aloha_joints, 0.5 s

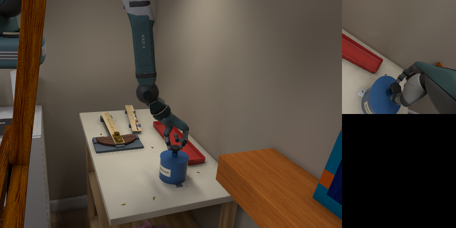R joints 15 69 103 -30 0, 575 -124 130, 0 0 -100, 97 -26 0, 15, tips 11 26 125, 20 68 126, 6 44 71. Torso joints 936. Camera 166 -987 618, 38 86 -36, 92 -37 8
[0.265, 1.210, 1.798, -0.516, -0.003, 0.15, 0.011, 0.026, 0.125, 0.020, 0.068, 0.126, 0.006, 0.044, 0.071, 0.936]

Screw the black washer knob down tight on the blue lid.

[0.266, 1.209, 1.799, -0.514, -0.003, 0.23, 0.016, 0.021, 0.125, 0.016, 0.073, 0.125, 0.006, 0.044, 0.071, 0.936]
